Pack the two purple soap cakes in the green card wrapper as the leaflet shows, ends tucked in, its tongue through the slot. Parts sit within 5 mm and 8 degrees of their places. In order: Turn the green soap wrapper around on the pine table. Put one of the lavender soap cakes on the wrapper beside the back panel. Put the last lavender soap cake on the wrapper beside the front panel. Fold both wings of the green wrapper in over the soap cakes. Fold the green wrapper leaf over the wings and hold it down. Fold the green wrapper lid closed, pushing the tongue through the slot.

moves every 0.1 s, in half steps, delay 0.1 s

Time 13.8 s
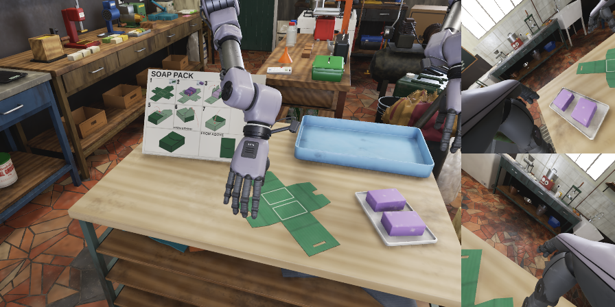C532 R514622397500600500471500404096t515488623i526605624m505606625r484606622l460602603e493528484 L632598426500600500529500596096t515512623i526395624m505394625r484394622l460398603e669508513

hold
B500500496
B499500485
B498499471
B498499457
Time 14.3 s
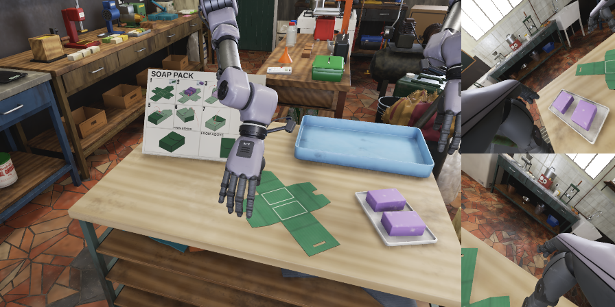C532 R509621398500600500468500405096t515488623i526605624m505606625r484606622l460602603e492527485 L628598424500600500532500595096t515512623i526395624m505394625r484394622l460398603e669508511

B497499447
B496498437
B496498432
B496498427
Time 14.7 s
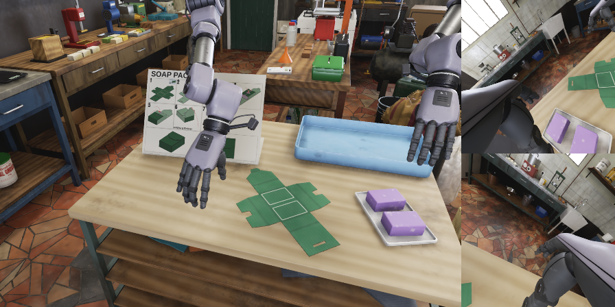C532 R483621407500600500452500412096t515488623i526605624m505606625r484606622l460602603e482527494 L605598412500600500548500588096t515512623i526395624m505394625r484394622l460398603e661508493

B496499430
B496499432
B496498439
B497498449
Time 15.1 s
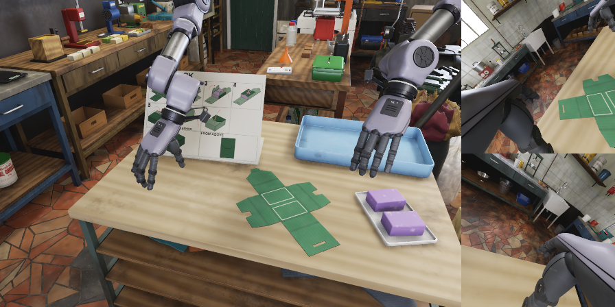C532 R451621425500600500433500426096t515488623i526605624m505606625r484606622l460602603e469527513 L570598402500600500567500574096t515512623i526395624m505394625r484394622l460398603e641508464

B498499459
B499500472
B499500487
hold
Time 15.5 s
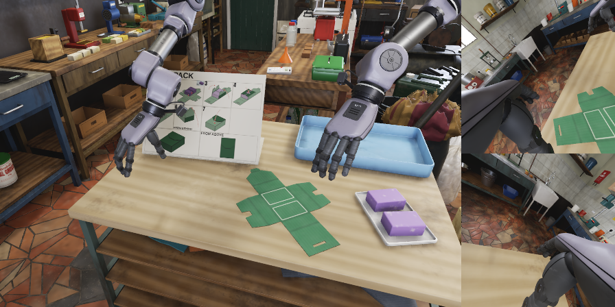C532 R439621434500600500426500432096t515488623i526605624m505606625r484606622l460602603e466527520 L556598400500600500574500568096t515512623i526395624m505394625r484394622l460398603e632508456

hold
hold
hold
hold
hold
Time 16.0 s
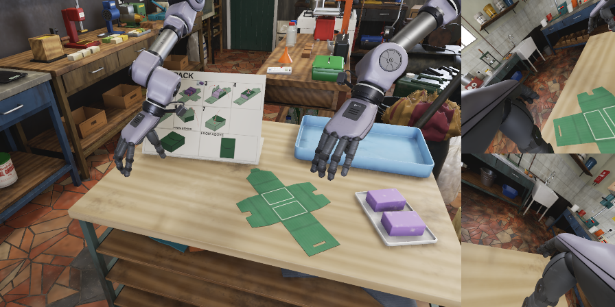C532 R440621434500600500427500432096t515488623i526605624m505606625r484606622l460602603e466527520 L557598400500600500574500568096t515512623i526395624m505394625r484394622l460398603e633508456

R492502500498500501500
R479504500492502506500
R462508501484504510500
R443510501477506514500
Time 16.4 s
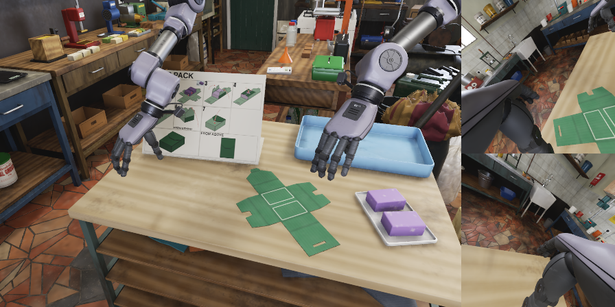C532 R435622434496600494426493433096t515488623i526605624m505606625r484606622l460602603e465530522 L557598400500600500574500568096t515512623i526395624m505394625r484394622l460398603e633508456

R433512509471506518500
R426512517466502521500
R420510528464496522500
R424508544461490524500
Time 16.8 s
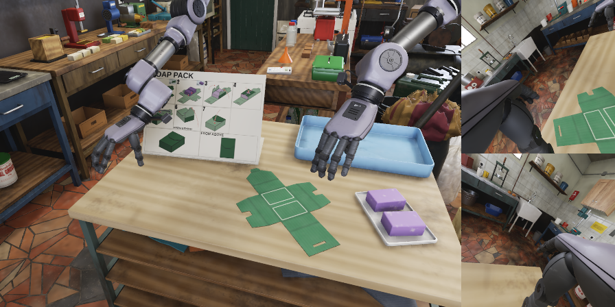C532 R420624436483595474427470439096t515488623i526605624m505606625r484606622l460602603e466538528 L557598400500600500574500568096t515512623i526395624m505394625r484394622l460398603e633508456

R437504556461484524500
R456500568466474523500e518570583
R469468553468464522500e519556575
R479424529471454520500
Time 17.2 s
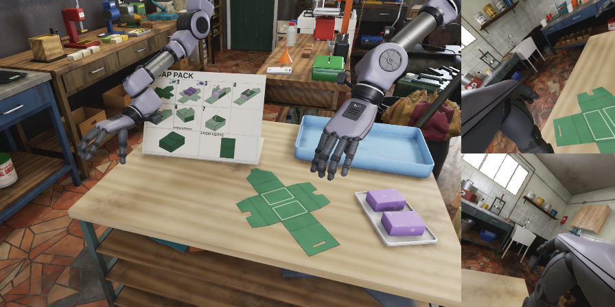C532 R408624447475580446444442440096t515488623i526605624m505606625r484606622l460602603e467552544 L557598400500600500574500568096t515512623i526395624m505394625r484394622l460398603e633508456

R486400517478450516500
R498408529493450510500
R505428552510452507500
R506446571524460503500
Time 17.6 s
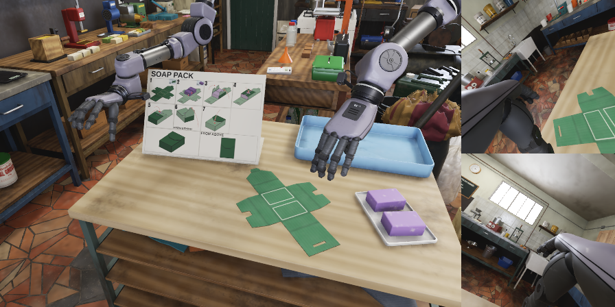C532 R406604452490572431475431432096t515488623i526605624m505606625r484606622l460602603e469559555 L557598400500600500574500568096t515512623i526395624m505394625r484394622l460398603e633508456

R501460586536470498500
R495470599545484497500
R486474607549496496500
R482476612549506496500
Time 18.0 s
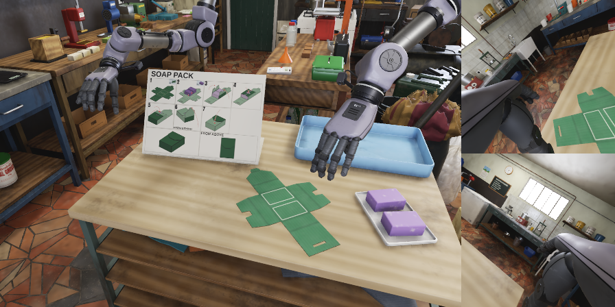C532 R407597473502589454489455412096t515488623i526605624m505606625r484606622l460602603e470563565 L557598400500600500574500568096t515512623i526395624m505394625r484394622l460398603e633508456

R481472609545516497500
R484470600540522498500
R485470590536524498500
R487472578530524499500
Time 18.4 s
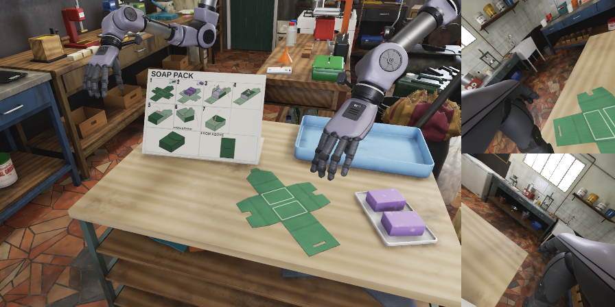C532 R403591498500599485476486404096t515488623i526605624m505606625r484606622l460602603e471565572 L557598400500600500574500568096t515512623i526395624m505394625r484394622l460398603e633508456

R492478560521520498500
R497484539513514500500
R498490520508508500500
R498498506
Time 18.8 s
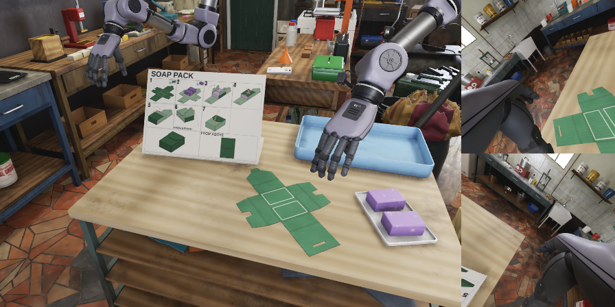C532 R401586511500600499463499407096t515488623i526605624m505606625r484606622l460602603e471566576 L557598400500600500574500568096t515512623i526395624m505394625r484394622l460398603e633508456

hold
R500500500
hold
L500502500
L496514499500504500500
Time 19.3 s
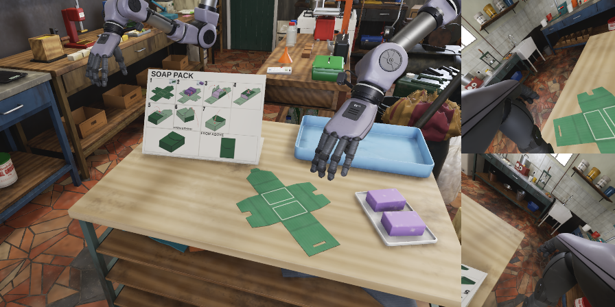C532 R401586511500600500462500407096t515488623i526605624m505606625r484606622l460602603e471566576 L557598400500600500574500568096t515512623i526395624m505394625r484394622l460398603e633508456

L491532501498508499500
L484560505498514499500
L479580506499522498500
L473594506496526499500
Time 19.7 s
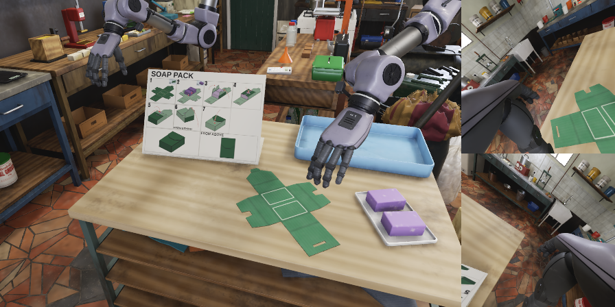C532 R401586511500600500463500407096t515488623i526605624m505606625r484606622l460602603e471566575 L554608401500600500579500562096t515512623i526395624m505394625r484394622l460398603e627533469

L473602506496528499500
L477598508497526497500
L479588506496522499500
L484566504496516499500
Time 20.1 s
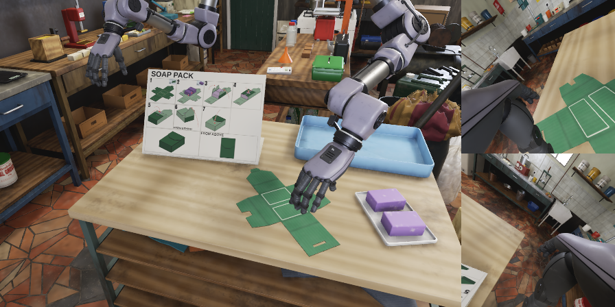C532 R401586511500600500463500407096t515488623i526605624m505606625r484606622l460602603e471566575 L549627402500600498588501547096t515512623i526395624m505394625r484394622l460398603e614549475

L491542501496510499500
L498518499
L500504500
hold
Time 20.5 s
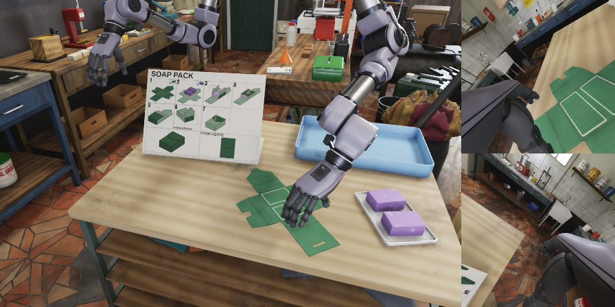C532 R401586511500600500463500407096t515488623i526605624m505606625r484606622l460602603e471566576 L547637402500600496592501540096t515512623i526395624m505394625r484394622l460398603e605554476

L500500500
hold
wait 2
L500522500r500503500l500502501
L500544500t500491502i500505501m500503500
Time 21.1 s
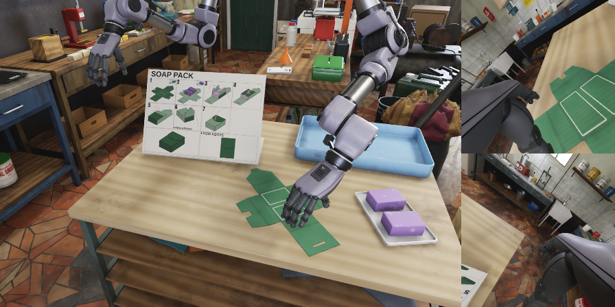C532 R401586511500600500463500407096t515488623i526605624m505606625r484606622l460602603e471566576 L547638402501600496592501540096t515512623i526395624m505394625r484394622l460398603e604555476

L498552501t500499500i500501500m500501500r500501500l500501500
L498544499t500493502i500504501m500504500r500501500
L500532500t500503499i500499500m500501500l500500501
L500518500
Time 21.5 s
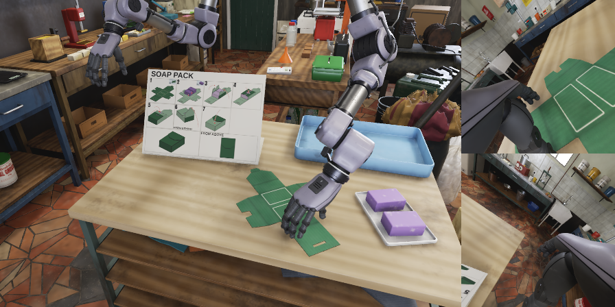C532 R401586511500600500463500407096t515488623i526605624m505606625r484606622l460602603e471566576 L546648402500600496592501540094t515507625i526398625m505397625r484397622l461400604e597558475

Lt500503499
hold
Lt500501500
hold
Lt500496501i500502500m500502500r500502500l500502501
Lt500493501i499505500m500506500r500505500l501504502
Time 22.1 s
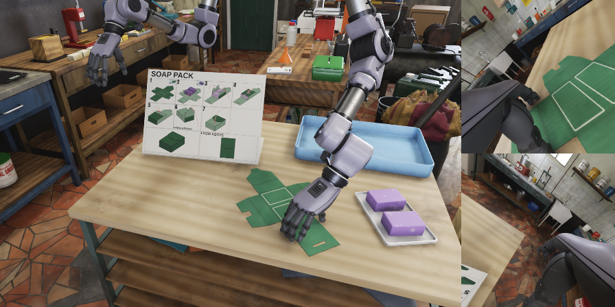C532 R401586511500600500463500407096t515488623i526605624m505606625r484606622l460602603e471566576 L546649402500600495592502540096t515510624i526397625m505397625r484397622l461402605e596558475

Li499505500l501504502
L502504501502500499500t500494500i500505500m500506500r500505500l501504502
Lt500494500i500505500m500506501r500505500
Lt500496501i500502501m500502501
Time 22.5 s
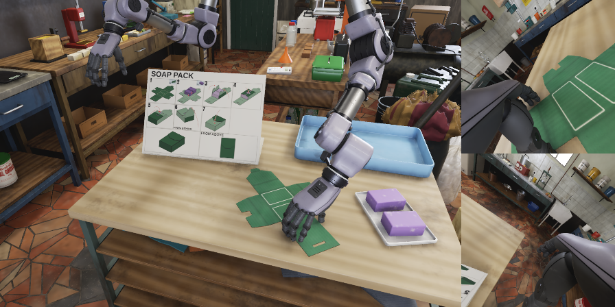C532 R401586511500600500463500407096t515488623i526605624m505606625r484606622l460602603e471566576 L546649402500600496592501540088t515505624i525403625m505402624r485403622l462407608e596558475

L503504503t500492502i500504501m500504501
Lt500490501i500505500r500505500l501503501
Lt500491501i500505500m500505500
L505506506501494498500m500504500
L503504509500486500500t500492501r500497500l499497499
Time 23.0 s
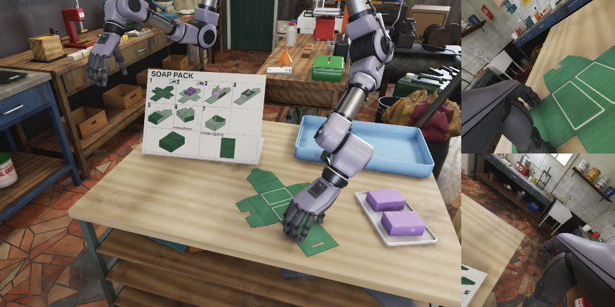C532 R401586511500600500463500407096t515488623i526605624m505606625r484606622l460602603e471566576 L546649402501600496592501540081t515501625i525406625m505405625r485410622l463410609e596558475

L504504516500476500500t501491501i500505501
L502504521501466498500
L501506525500460500500t502491500i500505500m500504500r500504500l501504501
L500506527500456500500t502492500i500505500
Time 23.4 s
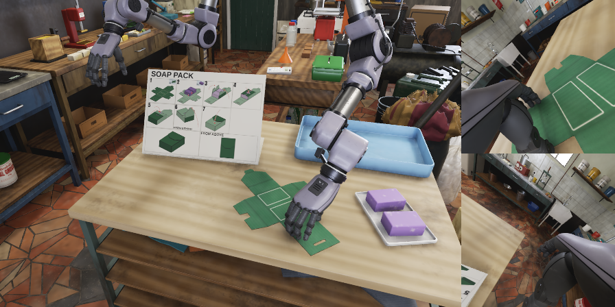C532 R401586511500600500463500407096t515488623i526605624m505606625r484606622l460602603e471566576 L547649404502600496584501554075t513496625i525408626m505405625r485407622l462407608e598560481

L499506531500456500500t502492500
L496506534500456500500t502497500i500502500m500503500
L493506536500456500500t502500500i500501500m500502500
L491506535500456500500t502502500i500499500
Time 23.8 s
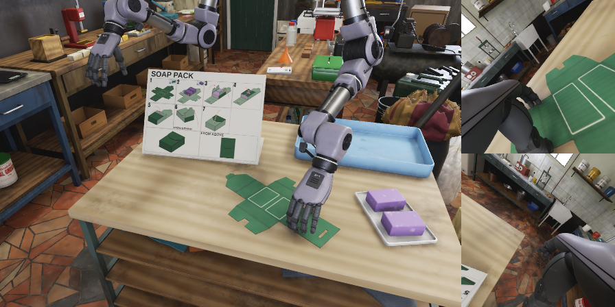C532 R401586511500600500463500407096t515488623i526605624m505606625r484606622l460602603e471566576 L546649410503600497559501581070t514493625i524410626m505405625r485411622l463412609e595564495

L489504536500456500500t501504500m500501500
L488504538500456500500t501504500i500498500
L486504538498458499500t501505500
L488504534498462499500i500498500
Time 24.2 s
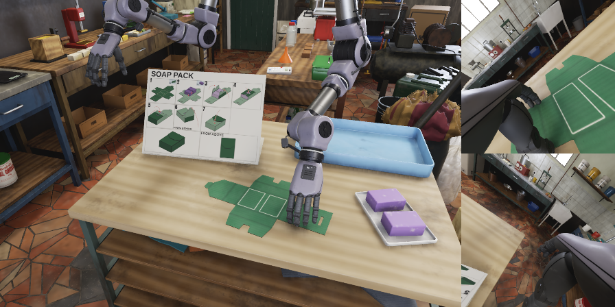C532 R401586511500600500463500407096t515488623i526605624m505606625r484606622l460602603e471566576 L544649417503600498534501594073t514495625i524410626m505405625r485411622l463412609e592566502

L489504528500470500500t501504500i500498500
L492504519500480500500t501501500i500499500m500502500r500495500l499496499
Lt501497500i500502500m500503500r500502500l500501501
Lt501492500i500504500m500504500
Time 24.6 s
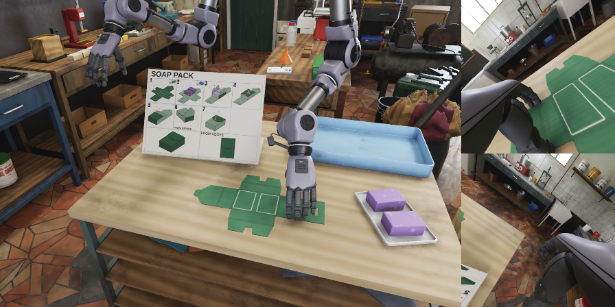C532 R401586511500600500463500407096t515488623i526605624m505606625r484606622l460602603e471566576 L541649422504600498513501599075t514497625i525409626m505405625r485410622l463410609e587568507

L501504504t502491500i500505500m500505500
Lt501495500i500503500m500504500
L501502502t501498500i500501500m500503500l500499500
L503494503t501503501i500496501m500499501r500495501l499497499
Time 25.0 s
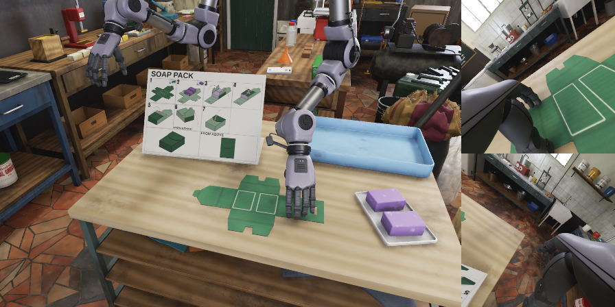C532 R401586511500600500463500407096t515488623i526605624m505606625r484606622l460602603e471566576 L541649422504600499512501599071t514494625i524411626m505406625r486413622l463413610e587568507

L507482504500496500500t501512500i501489500m500493500r499487501l499494498
L519462500500482500500t501517498i501488499m500488500r498483500l497488495
L534444498499464502500t500513497i501492499m500490499r499487499
L552442499499450502500i501494499l498492496
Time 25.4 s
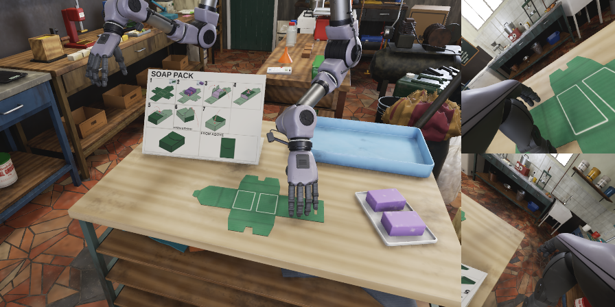C532 R401586511500600500463500407096t515488623i526605624m505606625r484606622l460602603e471566576 L544643422504600499502501600094t515508624i525399625m505397626r484398623l461403606e591567509

L567446500498440499500m500498500
L576458496498432499500t500501500
L585470497499426502500
L590484498500428500500
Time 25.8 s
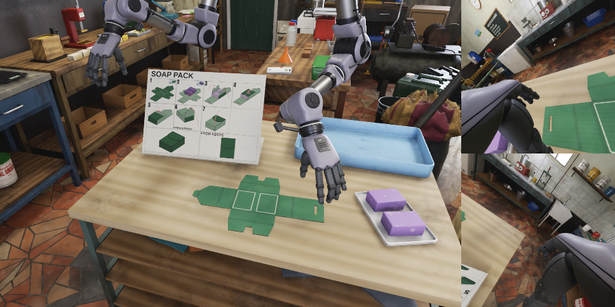C532 R401586511500600500463500407096t515488623i526605624m505606625r484606622l460602603e471566576 L559632422502600500456501590096t515512623i526395625m505393625r484394622l460398603e598564507

L592490499498430499500
L595492498498430499500
L595494498500430500500
L597496498500422500500
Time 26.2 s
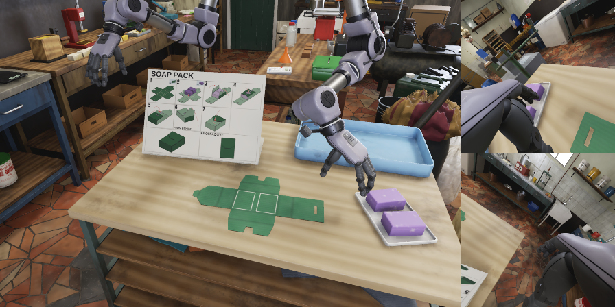C532 R401586511500600500463500407096t515488623i526605624m505606625r484606622l460602603e471566576 L577630422501600500421501561096t515512623i526395625m505393625r484394622l460398603e604562501

L595498498500418500500
L591504497500430500500
L582510498500448500500
L563514498500462500500
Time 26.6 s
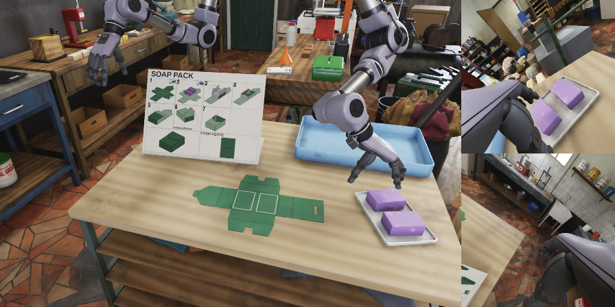C532 R401586511500600500463500407096t515488623i526605624m505606625r484606622l460602603e471566576 L599630422500600500400500504096t515512623i526395625m505393625r484394622l460398603e616552487

L538512499501474498500
L517508499501484498500
L506502500500496500500
L502500501
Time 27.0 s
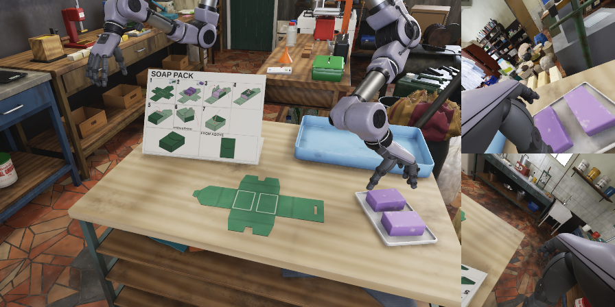C532 R401586511500600500463500407096t515488623i526605624m505606625r484606622l460602603e471566576 L607633422500600500401500486096t515512623i526395625m505393625r484394622l460398603e617551485

hold
L498504499t500499501i500501501m500502500r500501500l500501501
L500520500
L499538502500498500500
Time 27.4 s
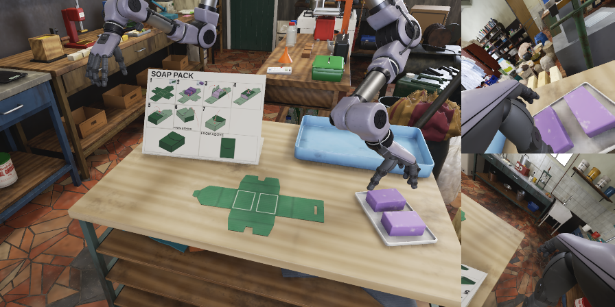C532 R401586511500600500463500407096t515488623i526605624m505606625r484606622l460602603e471566576 L607633422500600500401500487096t515512623i526396625m505394625r484395622l460398603e616552485

L499546502
L498542501
L500534500
L500524500
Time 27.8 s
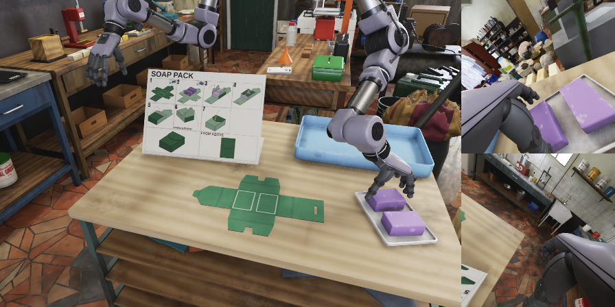C532 R401586511500600500463500407096t515488623i526605624m505606625r484606622l460602603e471566576 L607642422500600500401500486096t515511623i526396625m505395625r484395622l460399604e610556486

L500512500
L500504500
L500500500
hold
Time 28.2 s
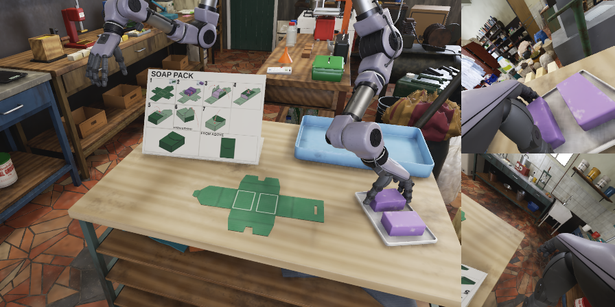C532 R401586511500600500463500407096t515488623i526605624m505606625r484606622l460602603e471566576 L607645422500600500401500486096t515511623i526396625m505395625r484395622l460399604e607557486

Lt500495501i500504501m500502500r500501500
Lt500492501i499508501m500505500r500505500l501503501
Lt500490501i499510501m500508500r501508500l501505503
Lt500490500i499510500m500510500r501510500l501507503
Lt500501500i500498500m500510500r501510500l501506503
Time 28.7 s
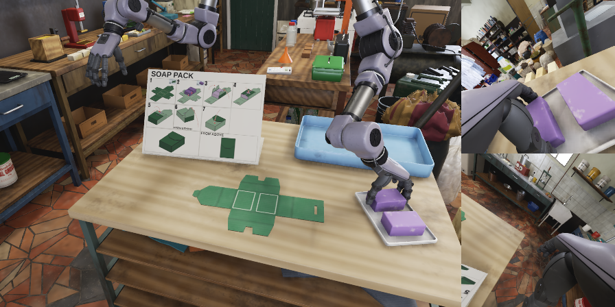C532 R401586511500600500463500407096t515488623i526605624m505606625r484606622l460602603e471566576 L607645422500600500401500486084t515502625i525405626m505402625r485402622l461403605e607557486

Lt500491501i500503501m500500501r500504500l501504502
Lt501477501i499509501m500500501r500501500
Lt501466500i499515501m500503500r500502500
L500498500t501470500m500506500
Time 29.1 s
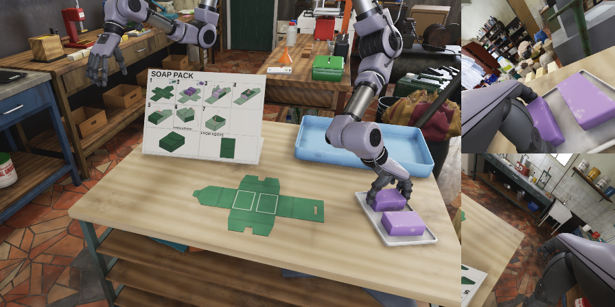C532 R401586511500600500463500407096t515488623i526605624m505606625r484606622l460602603e471566576 L607645422500600500401500486081t515500625i525405626m505404626r485404622l462408608e607557486

L500490500t501471499i499517501m500508499r500505501l500502501
L500478500
L492462500500502500500t502471499
L479448500500506500500
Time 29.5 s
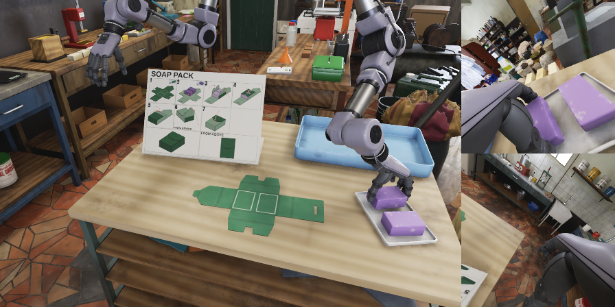C532 R401586511500600500463500407096t515488623i526605624m505606625r484606622l460602603e471566576 L606642422500600500401500486080t515499625i525405626m505404626r485404622l463410609e609557486

L449446503502524501500
L423452506502544501500
L399468509500562500500
L388484510500570500500
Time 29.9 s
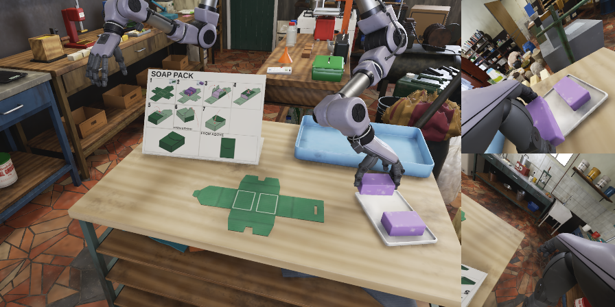C532 R401586511500600500463500407096t515488623i526605624m505606625r484606622l460602603e471566576 L593631423500600500401500511080t515499625i525405626m505404625r485404622l463410609e611556490

L380494509500570500500
L376498508500570500500
L376500510499568502500
L376500510499566502500
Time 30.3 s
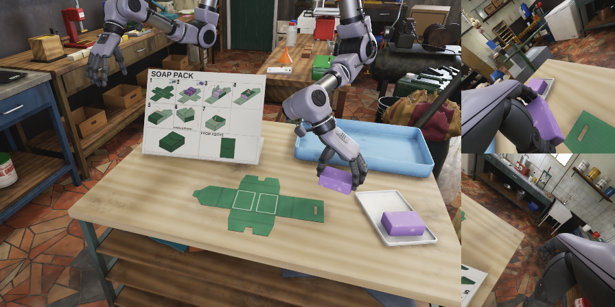C532 R401586511500600500463500407096t515488623i526605624m505606625r484606622l460602603e471566575 L567629425501600500420500560080t515499625i525405626m505404625r485404622l463410609e597565503

L376502508499566502500
L376502508499566502500
L376502510499566502500
L378502509499566502500
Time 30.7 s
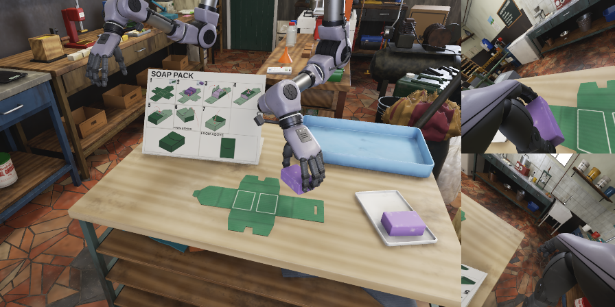C532 R401586511500600500463500407096t515488623i526605624m505606625r484606622l460602603e471566575 L540629427501600500459500591080t515499625i525405626m505404625r485404622l463410609e582569513

L383512508501568502500
L389522508501570502500
L408536507501558502500
L431546506499542502500
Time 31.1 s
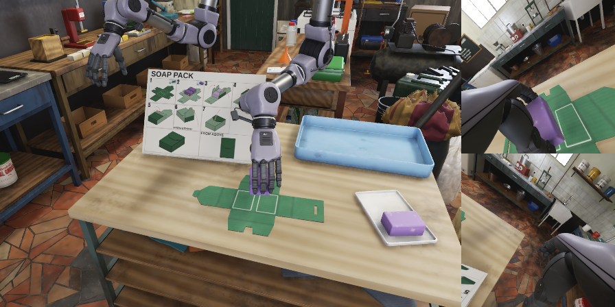C532 R401586511500600500463500407096t515488623i526605624m505606625r484606622l460602603e471566575 L513634429501600500513500599080t515499625i525405626m505404625r485404622l463410609e567570515

L459540504499524502500
L480526502501508502500
L494514500
hold
